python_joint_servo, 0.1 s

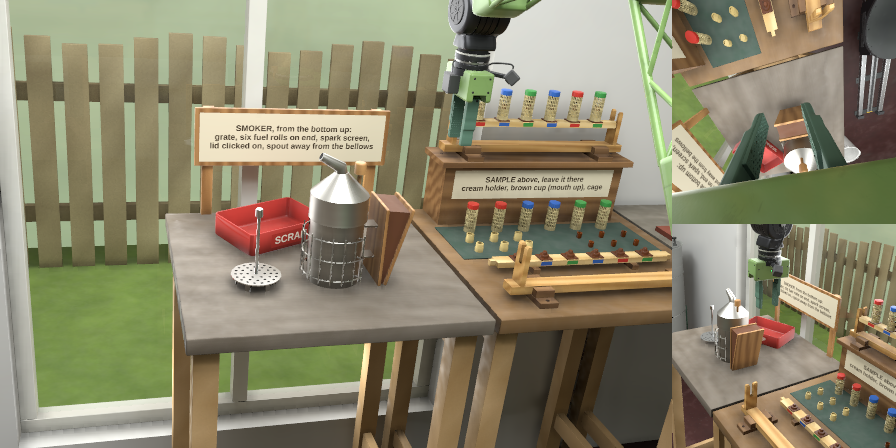R joints -3 29 91 0 60 -87, 854 46 281, 0 0 -100, -100 0 0, 44. Torso joints 575. Base. Camera -445 667 681, 88 -27 -39, -25 -96 9
arm.servo_j([-0.057, 0.507, 1.595, 0.001, 1.041, -1.516])
arm.gripper.move(0.044)
torso.move(0.575)
base.move(0.000, 0.000, 0.000)

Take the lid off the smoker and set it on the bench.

base.move(0.000, 0.054, -0.002)
